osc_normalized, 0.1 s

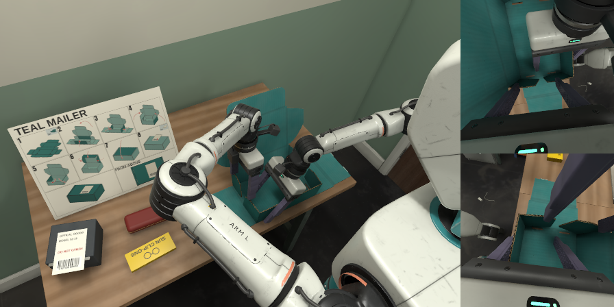R 420 93 18, 1 48 -88, 100 3 3, 90. L 479 130 97, -8 0 -100, -100 -2 8, 96. Base. Camera 44 428 890, 54 -31 -78, -45 -89 4

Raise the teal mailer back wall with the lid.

[0.000, 0.000, 0.000, 0.000, 0.000, 0.000, -0.41, -0.042, 0.004, -0.007, -0.005, -0.018, 0.003, -0.50, 0.000, 0.000, 0.000]
